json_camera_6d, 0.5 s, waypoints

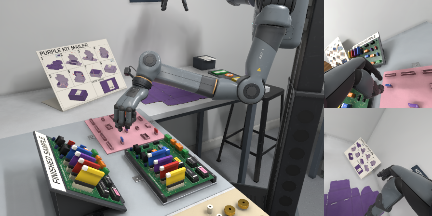R 63 -498 1378, 0 91 41, -96 -11 26, 96, tips 17 -13 122, 29 106 123, 6 107 125, -18 107 121. L -121 60 899, -8 92 37, 49 -29 82, 3, tips 17 -32 124, 25 -60 125, 6 -44 75, -13 -41 66. Base. Camera 1342, 0 -91 -41
{"right": {"position": [0.063, -0.498, 1.378], "rotation": [-0.280, 0.389, -0.878, -0.960, -0.115, 0.255], "gripper": 0.096, "thumb": [0.017, -0.013, 0.122], "index": [0.029, 0.106, 0.123], "middle": [0.006, 0.107, 0.125], "ring": [-0.018, 0.107, 0.121]}, "left": {"position": [-0.121, 0.060, 0.899], "rotation": [-0.866, -0.252, 0.433, 0.494, -0.285, 0.822], "gripper": 0.003, "thumb": [0.017, -0.032, 0.124], "index": [0.025, -0.060, 0.125], "middle": [0.006, -0.044, 0.075], "ring": [-0.013, -0.041, 0.066]}, "base": [0.000, 0.000, 0.000]}

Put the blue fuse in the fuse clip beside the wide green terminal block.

{"right": {"position": [0.064, -0.498, 1.378], "rotation": [-0.280, 0.389, -0.878, -0.960, -0.115, 0.256], "gripper": 0.096, "thumb": [0.017, -0.013, 0.122], "index": [0.029, 0.106, 0.124], "middle": [0.006, 0.107, 0.125], "ring": [-0.018, 0.107, 0.121]}, "left": {"position": [-0.129, 0.078, 0.913], "rotation": [-0.882, -0.245, 0.402, 0.462, -0.290, 0.838], "gripper": 0.003, "thumb": [0.017, -0.032, 0.124], "index": [0.025, -0.060, 0.125], "middle": [0.006, -0.044, 0.075], "ring": [-0.013, -0.041, 0.067]}, "base": [0.000, 0.000, 0.000]}
